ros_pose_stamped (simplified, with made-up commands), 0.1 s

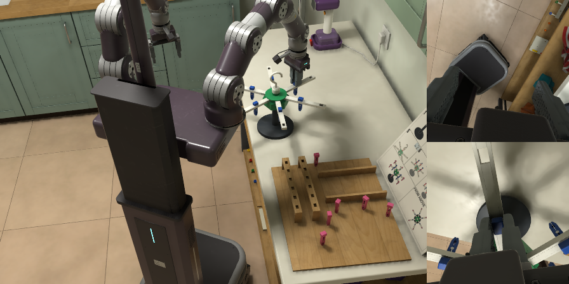R 524 -288 186, -1 0 -100, -53 -85 1, 15. L 413 220 273, 0 0 -100, 64 -77 0, 94. Base. Camera -1031 -707 1363, 65 34 -68, 40 -91 -7
right_pose: {position: {x: 0.5237, y: -0.2877, z: 0.1865}, orientation: {x: 0.961, y: -0.277, z: -0.002, w: 0.003}}
right_gripper: {position: 0.0148}
left_pose: {position: {x: 0.4125, y: 0.2196, z: 0.2734}, orientation: {x: 0.940, y: 0.342, z: -0.002, w: 0.000}}
left_gripper: {position: 0.0940}
base: {forward: 0.0000, left: 0.0000, turn_left: 0.000}

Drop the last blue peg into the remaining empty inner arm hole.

right_pose: {position: {x: 0.5234, y: -0.2875, z: 0.1864}, orientation: {x: 0.961, y: -0.277, z: -0.002, w: 0.003}}
right_gripper: {position: 0.0257}
left_pose: {position: {x: 0.4127, y: 0.2195, z: 0.2733}, orientation: {x: 0.940, y: 0.342, z: -0.002, w: 0.000}}
